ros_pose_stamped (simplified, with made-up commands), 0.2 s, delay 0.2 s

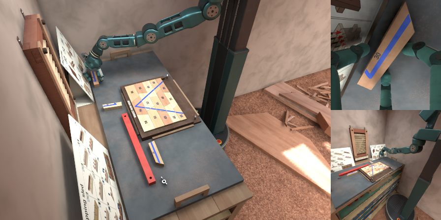R 735 -151 44, 9 -3 -100, -100 1 -9, 58, tips 0 -37 153, 32 18 153, -32 19 153. Base. Camera 752 1002 872, -27 -64 -72, -92 38 1
pose: {position: {x: 0.7346, y: -0.1510, z: 0.0439}, orientation: {x: -0.702, y: 0.710, z: -0.042, w: 0.024}}
gripper: {position: 0.0577}
thumb: {thumb_x: 0.0000, thumb_y: -0.0374, thumb_z: 0.1525}
index: {index_x: 0.0319, index_y: 0.0184, index_z: 0.1528}
middle: {middle_x: -0.0322, middle_y: 0.0186, middle_z: 0.1528}
base: {forward: 0.0000, left: 0.0000, turn_left: 0.000}

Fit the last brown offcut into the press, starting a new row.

pose: {position: {x: 0.7346, y: -0.1510, z: 0.0442}, orientation: {x: -0.702, y: 0.710, z: -0.042, w: 0.024}}
gripper: {position: 0.0352}
thumb: {thumb_x: 0.0000, thumb_y: -0.0248, thumb_z: 0.1525}
index: {index_x: 0.0205, index_y: 0.0122, index_z: 0.1528}
middle: {middle_x: -0.0208, middle_y: 0.0123, middle_z: 0.1528}
base: {forward: 0.0001, left: 0.0000, turn_left: 0.000}
